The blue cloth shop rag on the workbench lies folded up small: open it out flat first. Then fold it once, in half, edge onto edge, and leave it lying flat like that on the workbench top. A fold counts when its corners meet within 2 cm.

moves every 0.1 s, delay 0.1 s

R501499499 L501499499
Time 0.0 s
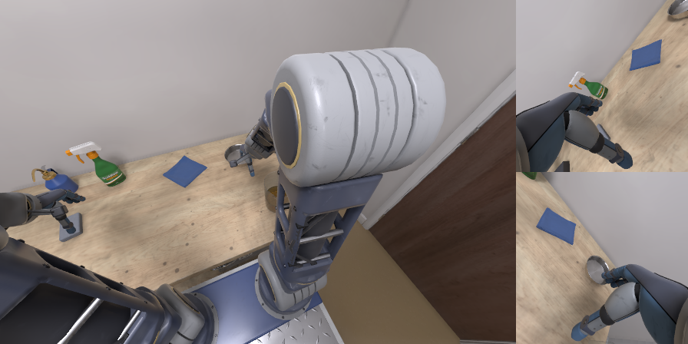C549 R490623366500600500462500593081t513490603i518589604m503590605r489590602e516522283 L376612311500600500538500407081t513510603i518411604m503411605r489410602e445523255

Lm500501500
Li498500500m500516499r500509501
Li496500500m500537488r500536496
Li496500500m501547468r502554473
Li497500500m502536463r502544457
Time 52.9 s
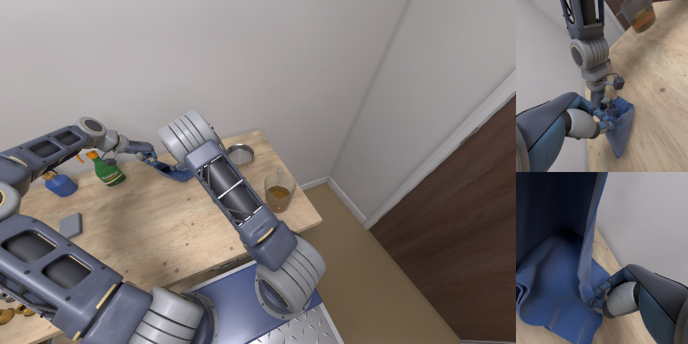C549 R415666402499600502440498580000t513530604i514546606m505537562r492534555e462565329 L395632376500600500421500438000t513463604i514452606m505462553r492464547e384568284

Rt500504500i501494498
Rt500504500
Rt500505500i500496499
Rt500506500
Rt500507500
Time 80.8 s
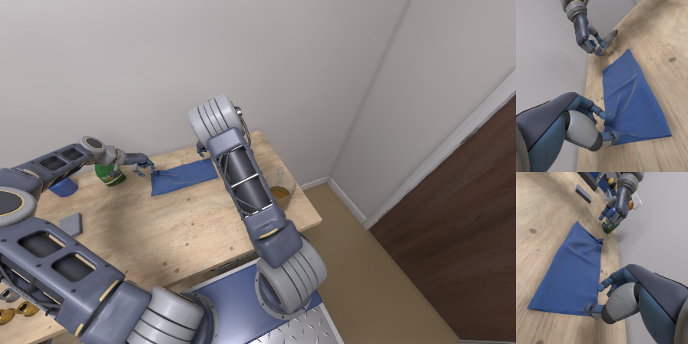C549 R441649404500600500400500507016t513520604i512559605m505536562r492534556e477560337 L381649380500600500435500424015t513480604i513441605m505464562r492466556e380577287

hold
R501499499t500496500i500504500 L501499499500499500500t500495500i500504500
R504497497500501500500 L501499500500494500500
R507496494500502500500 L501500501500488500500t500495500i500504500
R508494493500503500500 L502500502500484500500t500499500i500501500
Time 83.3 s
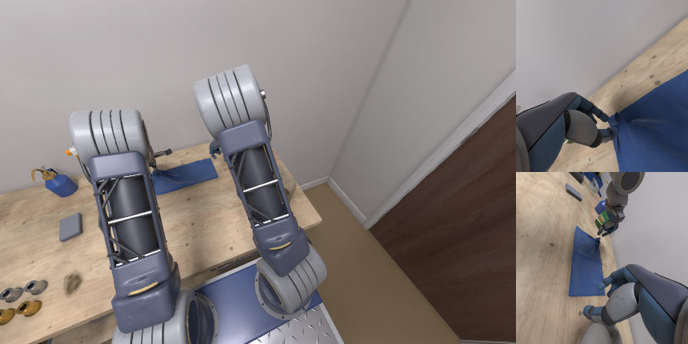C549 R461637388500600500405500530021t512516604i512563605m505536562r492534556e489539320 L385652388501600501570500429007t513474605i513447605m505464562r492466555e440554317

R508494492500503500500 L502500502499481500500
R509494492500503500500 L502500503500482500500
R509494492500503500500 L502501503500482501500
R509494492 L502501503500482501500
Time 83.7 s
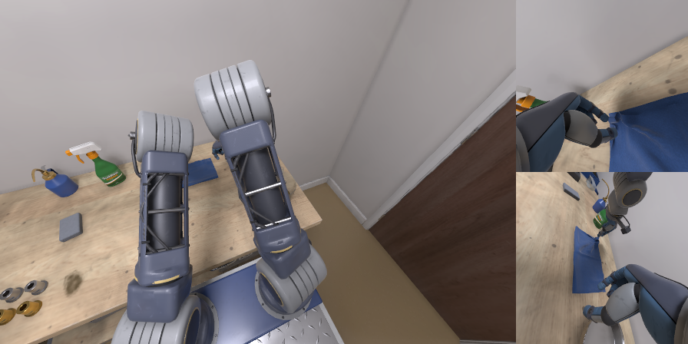C549 R464635385500600500406500535021t512516604i512563605m505536562r492534556e491536316 L386653389501600500587500451007t513474605i513447605m505464562r492466555e456562325

R509494492500502500500 L502501503500482501500
R509494492500502500500 L502503502500485501500
R508495493500502500500 L502507502501488502500
R505496495 L499514501501490504500
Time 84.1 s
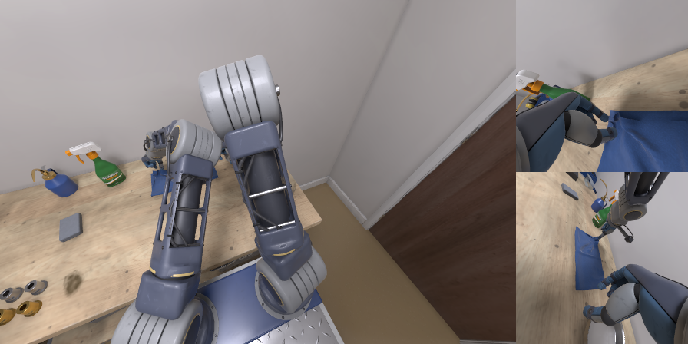C549 R468633382500600500407500537021t512516604i512563605m505536562r492534556e494534313 L387655391499600501596501473007t513474605i513447605m505464562r492466555e465572330

L498520500501492505500
L498520500501495504500
L499517499501497503500
L499513499
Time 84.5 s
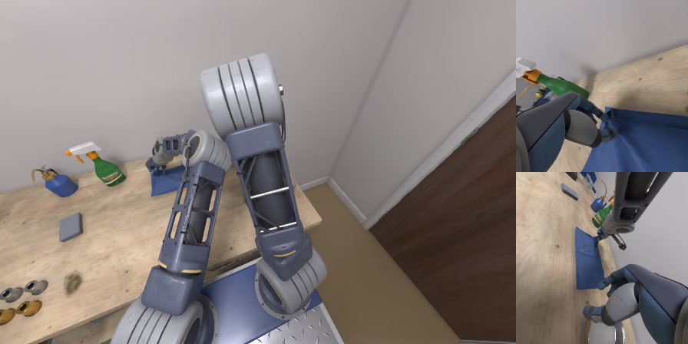C549 R468632382500600500407500538021t512516604i512563605m505536562r492534556e494533313 L386663391493600502598507481007t513474605i513447605m505464562r492466555e469583334

R501499499 L500511499
L500509499
L500507499
L500503499
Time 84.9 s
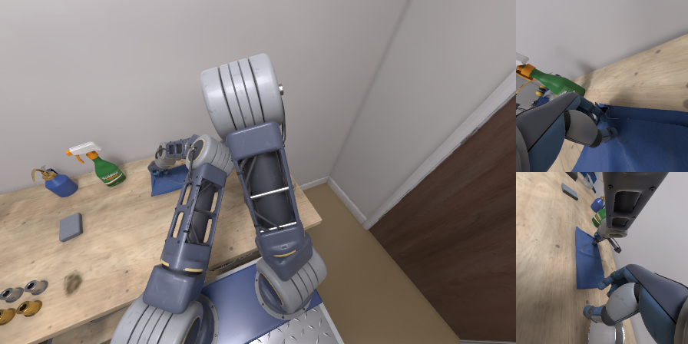C549 R468632382500600500407500537021t512516604i512563605m505536562r492534556e494533313 L386667391492600502598508482006t512474605i513447605m505464562r492466555e469586335

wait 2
L499501499t501513500i500489500
L497501499500500499500t501529499i500477500
L497501499t502544495i500469499
L498501499499500499500t501545491i500475498
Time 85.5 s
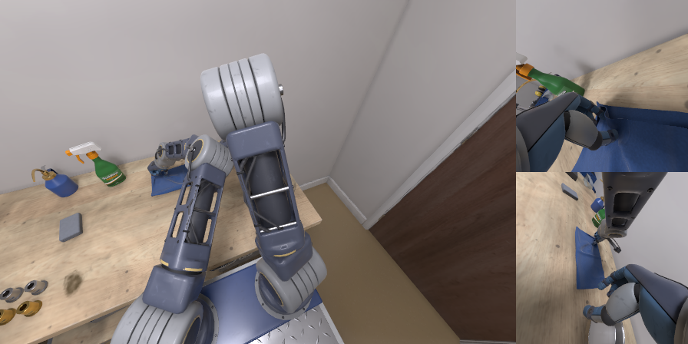C549 R468632382500600500407500537021t512516604i512563605m505536562r492534556e494533313 L384667392493600502598507482027t513487605i513431606m505464562r492466555e467585336

L499502499499500499500t501535488i500485498
L497501500500500499500t501519490
L497499500500500499500t499496502
L497498500t499486507
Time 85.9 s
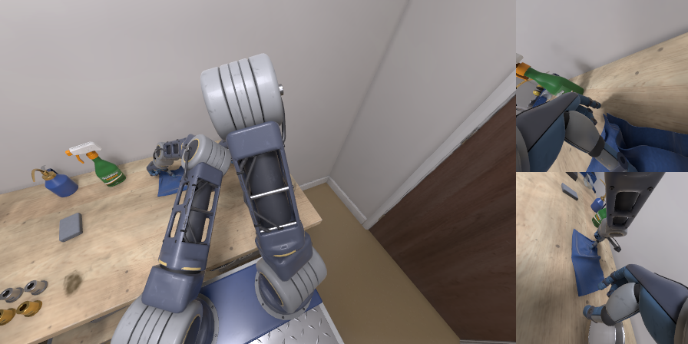C549 R468632382500600500407500537021t512516604i512563605m505536562r492534556e494533313 L383668392495600501598505482077t514527595i512411604m505464562r492466555e465585336

L497498500500500499500t498485507
L497499499
L497499499t500495502
L497499500t500496501
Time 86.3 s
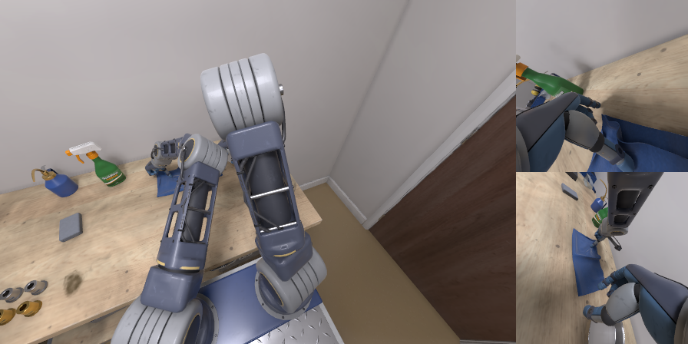C549 R468632382500600500407500537021t512516604i512563605m505536562r492534556e494533313 L382668392496600501598504482063t513513602i512411604m505464562r492466555e463585336

L497499500t500496501
L497499499t500497501
L497499499500500499500t500497501
L497499500
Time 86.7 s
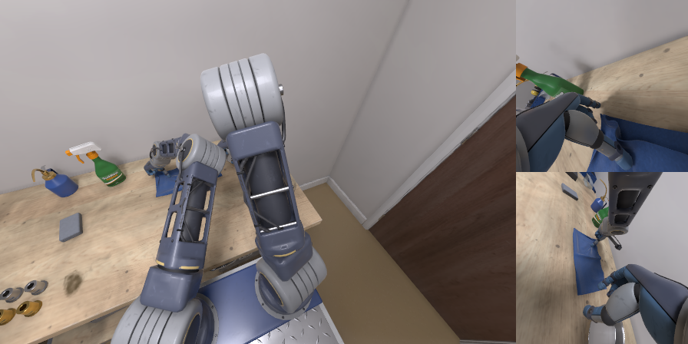C549 R468632382500600500407500537021t512516604i512563605m505536562r492534556e494533313 L381668392496600501598504482061t513511603i512411604m505464562r492466555e461585336

L497499500
L497500500
L497500500
L497500499t501499500
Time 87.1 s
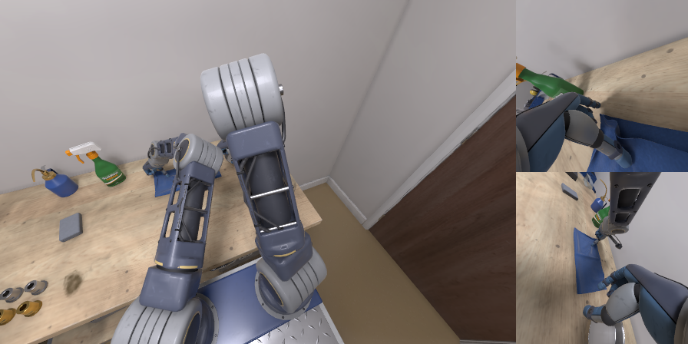C549 R468632382500600500407500537021t512516604i512563605m505536562r492534556e494533313 L379668393497600501598503482060t512510603i512411604m505464562r492466555e460585336

L497500499t501500499
L497499500500500500500t500501499
L497499500t500503498
L497500500t499503499
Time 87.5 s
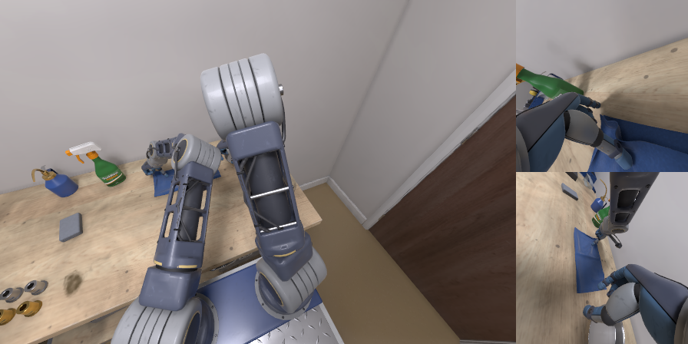C549 R468632382500600500407500537021t512516604i512563605m505536562r492534556e494533313 L378668393497600501598503482061t513511602i512411604m505464562r492466555e459586336

L498500500t500500501
L498498499t500498502
L498493499t500497502
L500487499
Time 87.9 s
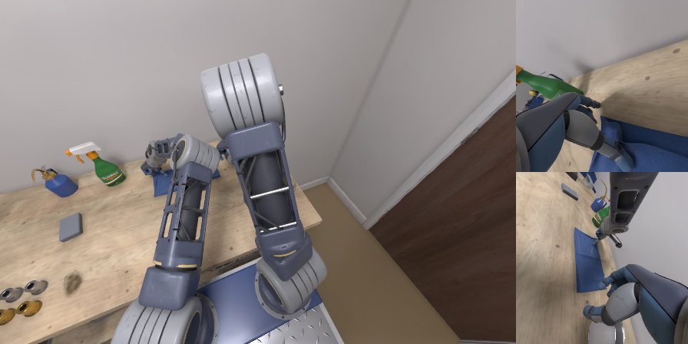C549 R468632382500600500407500537021t512516604i512563605m505536562r492534556e494533313 L377668393497600501598503482062t513512602i512411604m505464562r492466555e458585336

L503481498
L507478497
L512476497
L516476497
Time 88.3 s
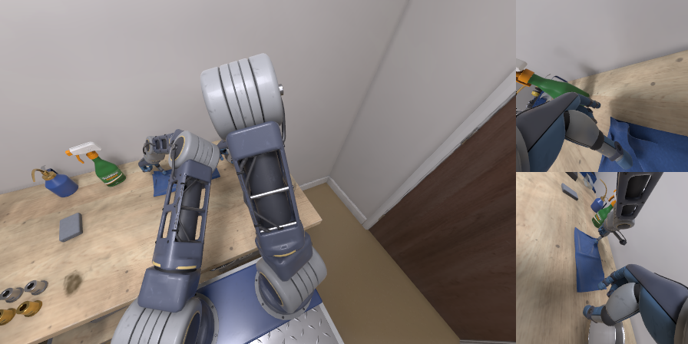C549 R468632382500600500407500537021t512516604i512563605m505536562r492534556e494533313 L379660393497600501598503482061t513510603i512411604m505464562r492466555e461579334

L514480497
L510486498
L505492498
hold
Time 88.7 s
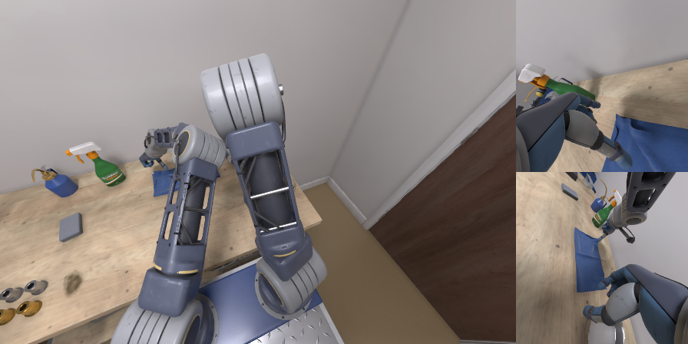C549 R468632382500600500407500537021t512516604i512563605m505536562r492534556e494533313 L384653392497600501598503482061t513510603i512411604m505464562r492466555e465575332

hold
hold
L502500498500505499500t500487502i500512502
L504501497500511499500
L505502496500515500500i500514501
